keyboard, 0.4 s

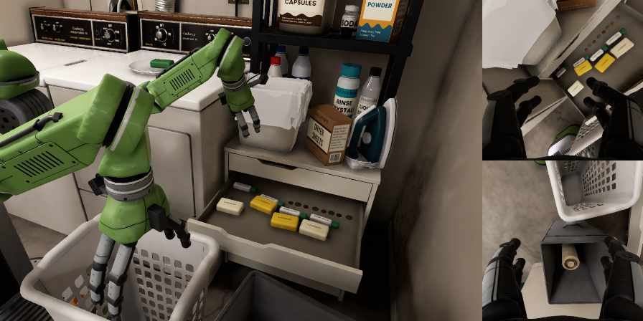R -139 387 327, 0 100 0, 52 0 85, 126, tips 18 -74 147, 18 74 147, -18 74 147, -18 -74 147. L 22 350 829, 21 86 46, 39 36 -85, 73, tips 18 44 147, 18 -44 147, -18 -44 147, -18 45 146. Camera 1249, 1 51 86, 100 -3 0

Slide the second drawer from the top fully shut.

L> d19 f56 s76 k1 e10 j5
